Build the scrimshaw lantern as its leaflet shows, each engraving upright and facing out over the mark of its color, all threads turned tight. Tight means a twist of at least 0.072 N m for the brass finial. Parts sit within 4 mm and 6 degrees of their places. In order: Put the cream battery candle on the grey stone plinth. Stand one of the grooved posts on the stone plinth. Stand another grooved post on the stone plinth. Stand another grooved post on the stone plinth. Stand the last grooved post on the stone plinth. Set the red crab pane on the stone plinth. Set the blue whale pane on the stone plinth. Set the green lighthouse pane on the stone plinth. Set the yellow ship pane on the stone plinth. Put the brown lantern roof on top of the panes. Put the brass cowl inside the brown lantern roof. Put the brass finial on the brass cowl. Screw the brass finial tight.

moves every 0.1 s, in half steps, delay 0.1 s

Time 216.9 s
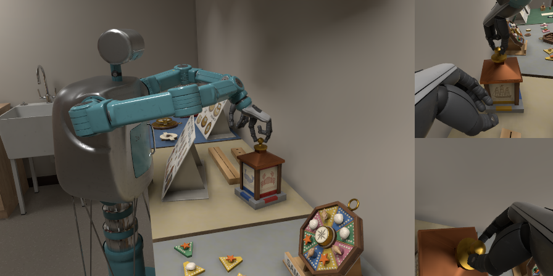C518 R548599540500600500594500465014t516527624i515567625m506545569e483549488 L529599589470587461421500562015t515468624i521438625m504438625e469552669

Rt487503500i512497500
Rt486506500i513494500
Rt492507500i508493500
Rt499508500i501492500
Rt505509500i496491499
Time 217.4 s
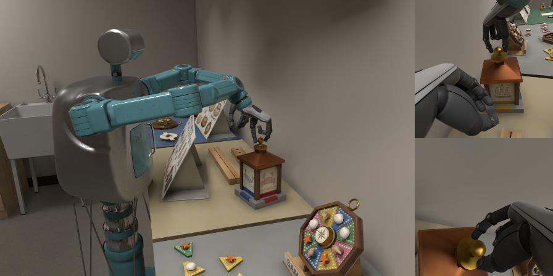C518 R548599540500600500594500465005t501533624i530561625m506545569e483549488 L529599589470587461421500562015t515468624i521438625m504438625e469552669

Rt507509499i495491498
Rt507505499i496495498
Rt507504499
Rt508504499i496496498
Rt509504499i495496498
